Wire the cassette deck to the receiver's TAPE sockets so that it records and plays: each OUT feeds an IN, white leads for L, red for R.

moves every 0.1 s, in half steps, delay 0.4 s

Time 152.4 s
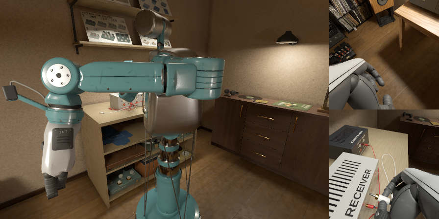C517 R426558616452584527582532548001t518535606i519556608m506545563e434561538 L440563324454584528455450574012t517472606i517434608m506456574e522510345

hold
hold
hold
hold
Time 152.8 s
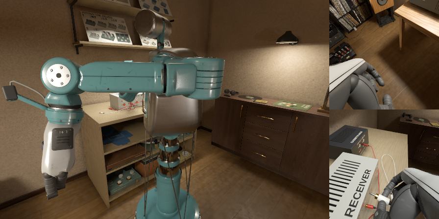C517 R426558616453584527582531548002t519534606i519556608m506545562e434561539 L440563324454584528455450574012t517472606i517434608m506456574e522510345

B499500501
B491499506
B477496516
B463493527
Lt500501500 B453491535
R504500502 B448490538
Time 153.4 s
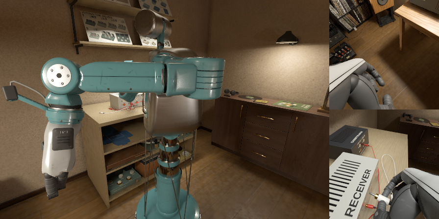C517 R426559616453584527582531549002t519534606i520556608m506545563e435561538 L442563323454584528454450574012t517472606i517434608m506456574e525510346

B450490537
B458491531
B470494522
B486498511
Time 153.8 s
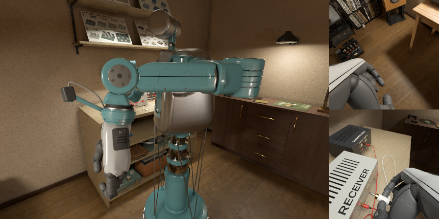C517 R431558613451584523577531555002t519534606i520556608m506545563e445561537 L472563323451584524448450569012t517472606i517434608m506456574e547510351

hold
hold
hold
hold
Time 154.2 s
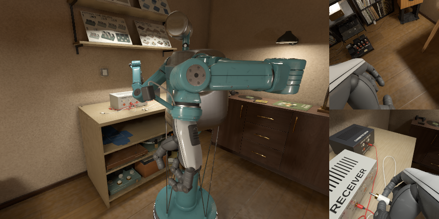C517 R437558612448584518572531562002t519534606i520556608m506545563e459561537 L504562326449584519442450565013t517473606i517434608m506456574e580510362

hold
hold
hold
hold
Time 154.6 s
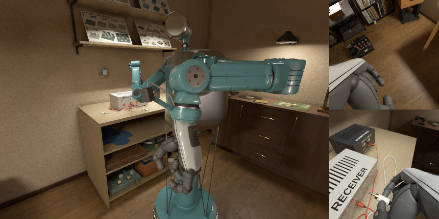C517 R436558612449584518572531562002t519534606i520556608m506545563e458561536 L502563326449584519442450565013t517473606i517434608m506456574e579510362

hold
hold
hold
hold
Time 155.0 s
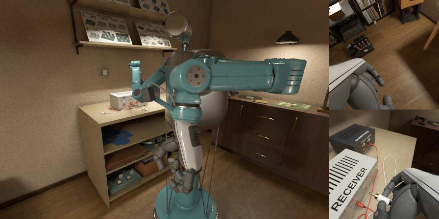C517 R436558611449584518572531562002t519534606i520556608m506545563e458561536 L502563326449584519442450565013t517473606i517434608m506456574e579510362

R496516502
R492534504498498498500
R492558506e528526495
R494576508496498498500e548544508
R496586506496498498500e559550515
R496588506496498498500t500507497i501490493e559544513
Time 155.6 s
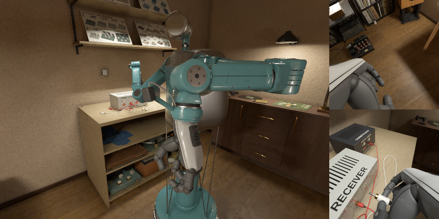C517 R435562612449584517572531562002t519534606i520556608m506545563e459562536 L502563326449584519442450565013t517473606i517434608m506456574e579510362

R496586506496498498500t501509496i502488492e557540515
R496582506t501511495i502487491e549532514
R496566506498500498500t501512494i503486491e539524512
R498548504498500498500t501514493i503485490e526512507
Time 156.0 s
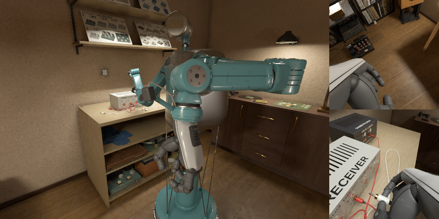C517 R434579613451586514572531562002t519534606i519556608m506545563e471571538 L502563326449584519442450565013t517473606i517434608m506456574e579510362

R498524502t501513494i502486491e512506503
R500508500t501509496i501490493m500500499
Rt501505498i501492495
hold
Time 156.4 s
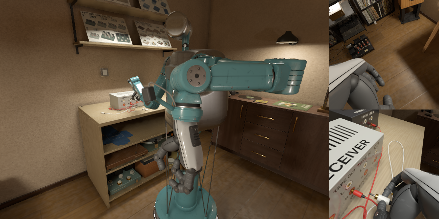C517 R433593614452587513572531562001t518534606i519556608m506545563e478576540 L502563326449584519442450565013t517473606i517434608m506456574e579510362

hold
Rm500500501
hold
R496500504
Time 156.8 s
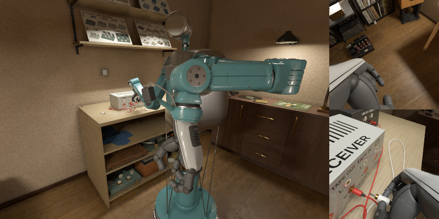C517 R433595614452587513572531562002t518534606i519556608m506545562e480577540 L502563326449584519442450565013t517473606i517434608m506456574e579510362

R489500512502500502500
R481502521504502504500
R477502527506502504500
R475502527506502504500
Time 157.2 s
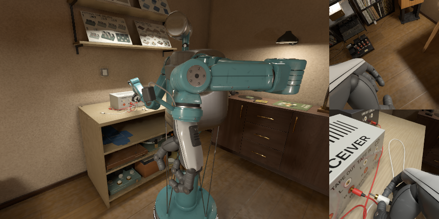C517 R433595614452587513572531562002t518534606i519556608m506545563e480577540 L502563326449584519442450565013t517473606i517434608m506456574e579510362

R477500525504502504500
R481500521504502502500
R487500515
R491500512
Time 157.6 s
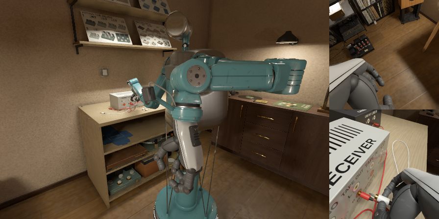C517 R428595620450585516572531562002t518534606i519556608m506545563e477576544 L502563326449584519442450565013t517473606i517434608m506456574e579510362

R492500510
R492500510500500502500
R492500508
R494500506
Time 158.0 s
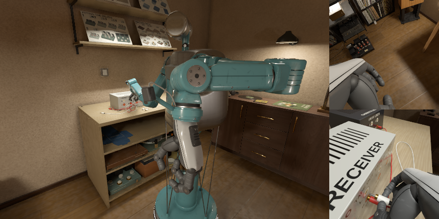C517 R425595623449584518572530562002t518534606i519556608m506545563e475574546 L502563326449584519442450565013t517473606i517434608m506456574e579510362

hold
Rt501508497
Rt501510495i502489493
R498500502t501511494i502488492
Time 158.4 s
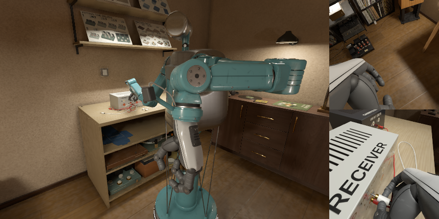C517 R424596625449584518572531562002t518534606i519556608m506545563e474574547 L502563326449584519442450565013t517473606i517434608m506456574e579510362

R498500504t502514493i503486491
R494500508t502515492i503485490
R490500510
R489500512
R489498512
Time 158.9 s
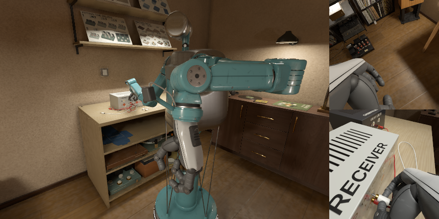C517 R424595625448584518572531562002t518534606i519556607m506545563e474574548 L502563326449584519442450565013t517473606i517434608m506456574e579510362

R489500512
R489500512
R490500510
R492500510
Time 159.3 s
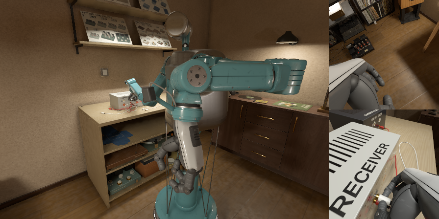C517 R423596626449584518572531562001t517535605i519556607m506545563e473573549 L502563326449584519442450565013t517473606i517434608m506456574e579510362

R492500510
R490500510
R489500512
hold
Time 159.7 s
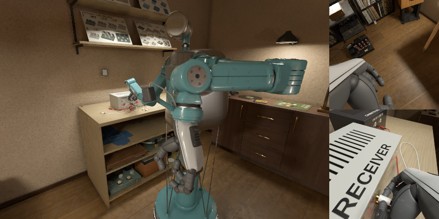C517 R422595627449584518572531562001t517535605i519556607m506545563e472573550 L502563325449584520442450565013t517473606i517434608m506456574e579510362

hold
R489500512
hold
hold
R489500512
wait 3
R494500506
R498500502
R500500498
R502500496
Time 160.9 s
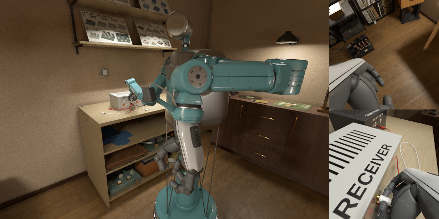C517 R422595627449584518572531562001t516535605i519556607m506545563e472573550 L502563325449584520442450565013t517473606i517434608m506456574e579510362

hold
Rt501514493i502486492
Rt501510495i502489495m500500499
Rt500506497i501493497
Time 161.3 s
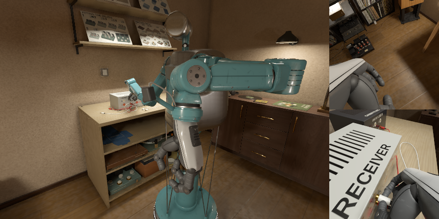C517 R422595627448584518572531562001t518535606i519556607m506545563e473573549 L502563326449584519442450565013t517473606i517434608m506456574e579510362

R500500500t501507496i501491495
Rt500509495i500489493
Rt500506497i500493496
Rt500501500i501499500
Rt500499500i501501500
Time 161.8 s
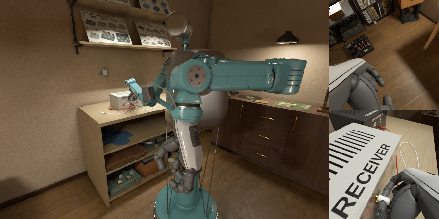C517 R422595627448584518572531562002t518534606i520556608m506545562e472573549 L502563326449584519442450565013t517473606i517434608m506456574e579510362

Rt500498500i501501500
Rt500498499i500502499
Rt500497500
Rt500493502i500508500m500499504
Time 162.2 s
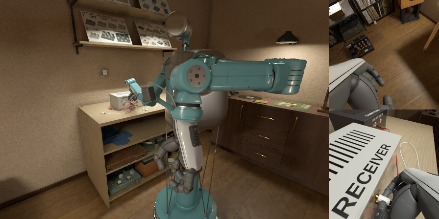C517 R422595627448584518572531562002t518534606i519557608m506545562e472573549 L502563326449584519442450565013t517473606i517434608m506456574e579510362

Rt500494501i499507500m500499506
Rt499497500i498505500
Rt500501499m500500506
Rm500500506
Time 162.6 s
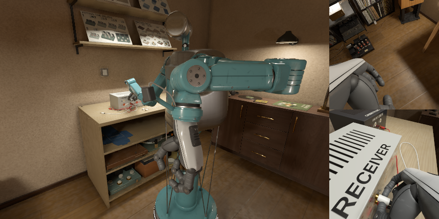C517 R422595627448584518572531562008t518530606i520560608m506545562e473573549 L502563326449584519442450565013t517473606i517434608m506456574e579510362

hold
R504496496t500501500m500499504
R514486491m500500502
R523472487
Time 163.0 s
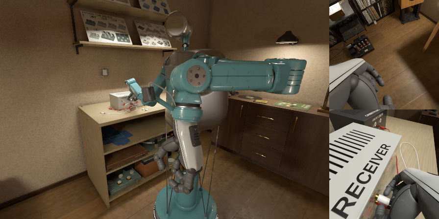C517 R422595627448584518572531562013t517527607i518565608m506544569e473573549 L502563326449584519442450565013t517473606i517434608m506456574e579510362

R525460483
R523444481t500499500i500501500
R519422483
R509408480500498500500
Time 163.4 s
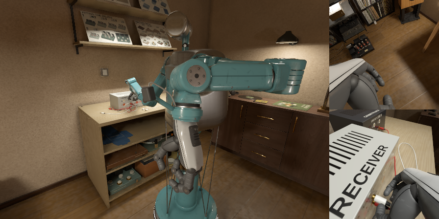C517 R424593626448584518572531562012t518528606i518565608m506544574e473573548 L502563326449584519442450565013t517473606i517434608m506456574e579510362

R495404472504494500500
R476414461508488500500e461472484
R448442452514478501500e472478465
R425470442518470501500
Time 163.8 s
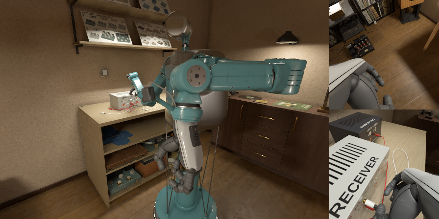C517 R429579622448584518572531562013t518528606i518566608m506544574e472573547 L502563326449584519442450565013t517473606i517434608m506456574e579510362

R413490440520468503500
R411498442520468503500e515510483
R411502442520468503500e516512491
R411504442520468503500
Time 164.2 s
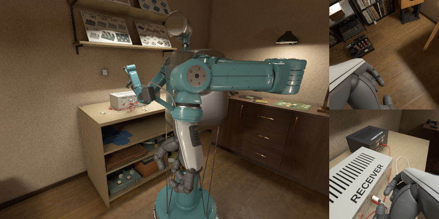C517 R419563611445582518561525575013t518527606i518566608m506544574e465567542 L502563326449584519442450565013t517473606i517434608m506456574e579510362

R411504442520466505500e508506496
R415514444520468505500e513512515
R426534453518472505500e522518541
R444556463514478503500e528520549
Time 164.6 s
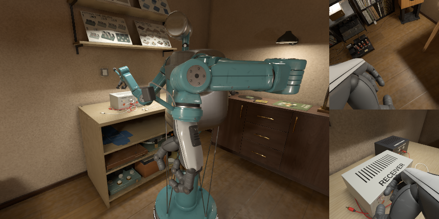C517 R399563599440578516541513590013t518527606i518566608m506544574e467569539 L502563326449584519442450565013t517473606i517434608m506456574e579510362

R467574478508486502500e531522531
R484584491502492502500
R494588498
R500586500
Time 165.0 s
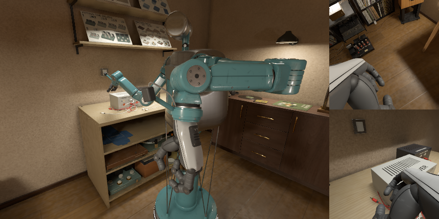C517 R383570588436575514522501598013t518527606i518566608m506544574e471572545 L502563326449584519442450565013t517473606i517434608m506456574e579510362

R502586502
R502578500
R502562500
R502540500
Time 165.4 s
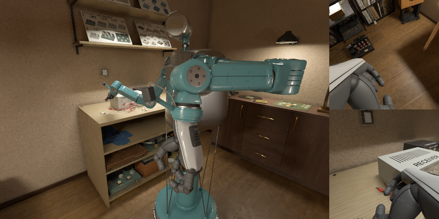C517 R381586587435575512519500598013t518527606i518566608m506544574e475575546 L502563326449584519442450565013t517473606i517434608m506456574e579510362

R500518500
R500504500
R500500500
hold
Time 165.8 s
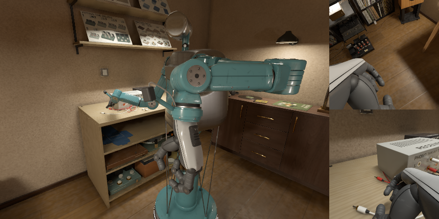C517 R382601587435575512519500598013t518527606i518566608m506544574e480577546 L502563326449584519442450565013t517473606i517434608m506456574e579510362

R494502502
R482508503
R468516506500502500500
R456524508
R449526510502502500500
R449528510
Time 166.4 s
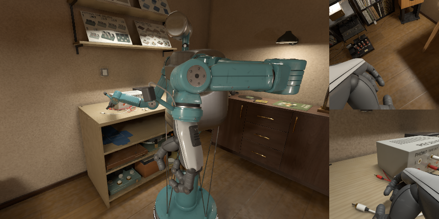C517 R381602587435575512519500598013t518527606i518566608m506544574e480577546 L502563326449584519442450565013t517473606i517434608m506456574e579510362

R460526508
R476522505
R490518504
R496518500
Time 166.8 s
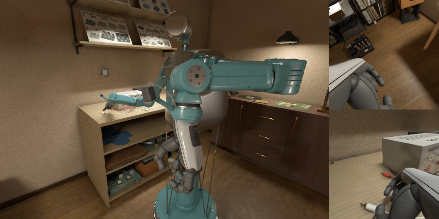C517 R371608589435575514520500598013t518527606i518566608m506544574e468570548 L502563326449584519442450565013t517473606i517434608m506456574e579510362

R498520500
R500518500
R500514500
hold
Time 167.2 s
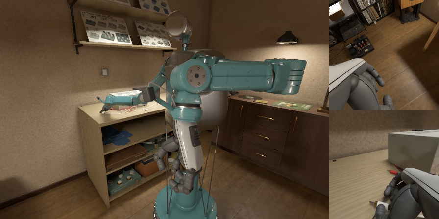C517 R366612590435575514520499598013t518527606i518566608m506544574e464567549 L502563326449584519442450565013t517473606i517434608m506456574e579510362

Rm500499501
Rt500502500i500498500
Rt500505500i500495500
hold
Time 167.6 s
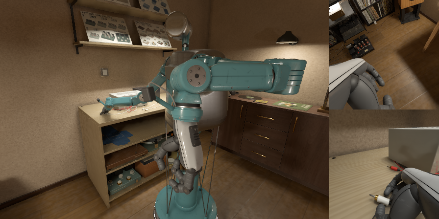C517 R366616590435575514520499598013t518527606i518566608m506544574e463566549 L502563326449584519442450565013t517473606i517434608m506456574e579510362

Ri500495500
Rt500502500i501495500
Ri501495500
Rt500497500i501495500
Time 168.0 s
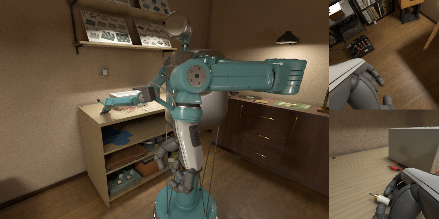C517 R366616590435575514520500598010t518529606i518565608m506543574e463566549 L502563326449584519442450565013t517473606i517434608m506456574e579510362

Rt500498500i500499500
Rt501504497i501496497m500500499
Rt501512495i502491494m500500497
Rt502517492i503486491
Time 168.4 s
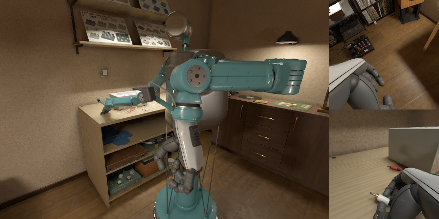C517 R366616590435575514520500598004t518532607i518559608m506543574e463566549 L502563326449584519442450565013t517473606i517434608m506456574e579510362

Rt501514493m500500497
Rt501512495i502488494m500500497
Rt501510496i502490495m500500497
Rt501509496m500500497
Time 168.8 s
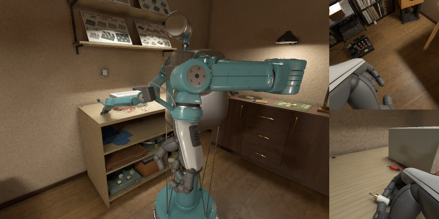C517 R366616590435575514520500598002t518533606i519556607m506543573e463566549 L502563326449584519442450565013t517473606i517434608m506456574e579510362

R500502500t500506497i501493496m500500497
Rm500500497
Rm500500497
Rt501506497m500500497
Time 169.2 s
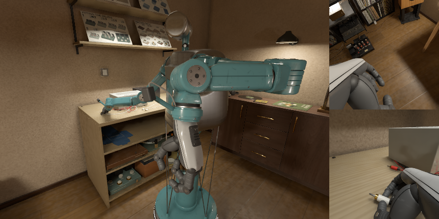C517 R366616590435575514520500598000t518534606i519556608m507543569e463566549 L502563326449584519442450565013t517473606i517434608m506456574e579510362

hold
hold
R500486502m500502499
R500472502
R498462500
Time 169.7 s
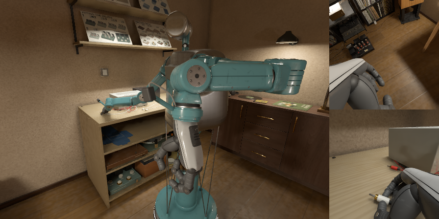C517 R366616590435575514520500598001t518534606i519556608m507543564e463566549 L502563326449584519442450565013t517473606i517434608m506456574e579510362

R498458498500500502500
R492450498500500504500
R484440499502500506500
R472420499504500510500e484486503
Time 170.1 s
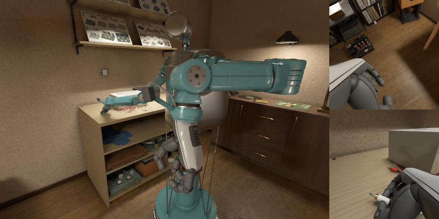C517 R366612590435575514520500598002t518534606i518556608m507545563e464567549 L502563326449584519442450565013t517473606i517434608m506456574e579510362

R464406496503500514500
R462400496501500516500
R462400496501500514500
R462398498503500514500
